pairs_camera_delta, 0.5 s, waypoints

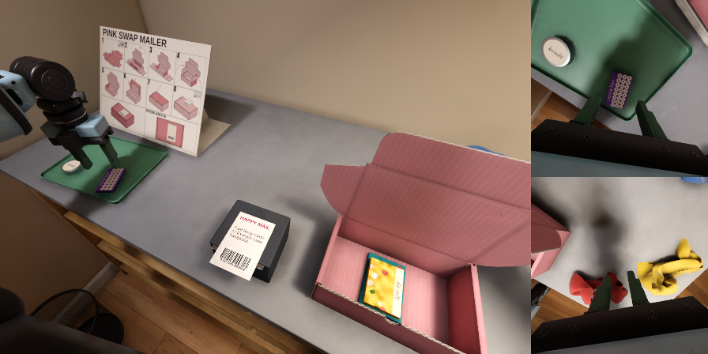R 504 126 293, 3 65 76, 91 -34 25, 28. L -407 -34 578, 0 70 71, 100 -3 2, 60. Base. Head 14 46. Camera 460, 0 -70 -72

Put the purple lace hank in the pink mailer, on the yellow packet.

R: position x=+0 y=+0 z=+0 | L: position x=+0 y=+35 z=+30 rotation rx=+0.0 ry=+0.3 rz=+0.6 | base forward=+0 left=+0 turn_left=+0.0
